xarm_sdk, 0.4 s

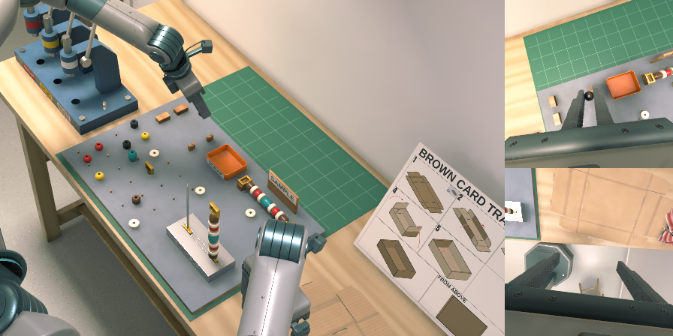R 463 -440 273, 0 0 -100, 0 -100 0, 128. L 732 246 127, 38 -3 -93, -9 -100 0, 20. Base. Camera -8 -986 1480, 40 54 -74, 84 -54 5
right.set_servo_cartesian([463.0, -439.7, 272.6, -180.0, 0.2, 0.0])
right.set_gripper_position(850)
left.set_servo_cartesian([732.0, 245.9, 127.3, -179.8, -22.3, -5.1])
left.set_gripper_position(131)
base.move(0.0, 0.0, 0.0)

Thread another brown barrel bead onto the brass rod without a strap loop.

right.set_servo_cartesian([463.1, -439.7, 272.4, -180.0, 0.1, 0.0])
left.set_servo_cartesian([663.6, 153.2, 170.6, -179.9, -21.9, -5.2])
left.set_gripper_position(3)
base.move(0.2, 0.0, 0.0)
